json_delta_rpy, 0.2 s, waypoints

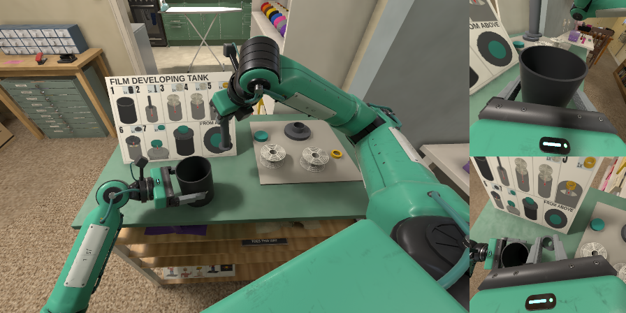R 542 -203 1071, 57 10 -81, 19 -98 1, 23. L 497 -83 905, -4 -97 -26, -100 4 -1, 98. Camera 128 -36 1369, 64 -30 -71, -43 -90 0

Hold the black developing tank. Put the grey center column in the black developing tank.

{"right": {"position": {"x": -42.5, "y": 99.3, "z": 22.1}, "rotation": {"roll": 0.2, "pitch": 0.3, "yaw": 6.2}, "grip": 0.10}, "left": {"position": {"x": -0.3, "y": 0.0, "z": 0.1}, "grip": 0.78}}
